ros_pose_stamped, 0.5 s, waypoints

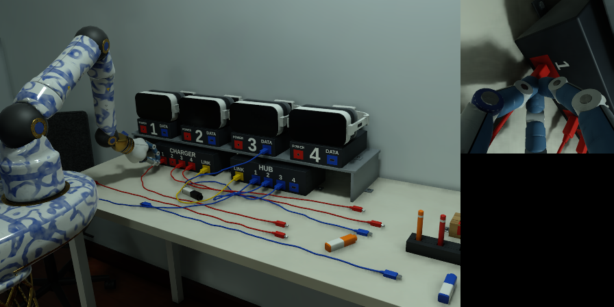R 628 159 38, 81 0 -59, 29 -86 41, 0, tips 0 -6 149, 5 5 148, -8 2 149. Base. Camera -526 -1036 612, 76 56 -33, 58 -81 -6
pose: {position: {x: 0.6279, y: 0.1591, z: 0.0377}, orientation: {x: 0.860, y: 0.231, z: 0.438, w: 0.119}}
gripper: {position: 0.0000}
thumb: {thumb_x: 0.0000, thumb_y: -0.0059, thumb_z: 0.1486}
index: {index_x: 0.0048, index_y: 0.0046, index_z: 0.1480}
middle: {middle_x: -0.0077, middle_y: 0.0020, middle_z: 0.1485}
base: {forward: 0.0000, left: 0.0000, turn_left: 0.000}

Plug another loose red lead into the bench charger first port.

pose: {position: {x: 0.6372, y: 0.1574, z: 0.0378}, orientation: {x: 0.856, y: 0.228, z: 0.448, w: 0.123}}
gripper: {position: 0.0076}
thumb: {thumb_x: 0.0000, thumb_y: 0.0100, thumb_z: 0.1396}
index: {index_x: -0.0106, index_y: -0.0065, index_z: 0.1369}
middle: {middle_x: 0.0113, middle_y: -0.0062, middle_z: 0.1365}
base: {forward: 0.0000, left: -0.0001, turn_left: 0.000}
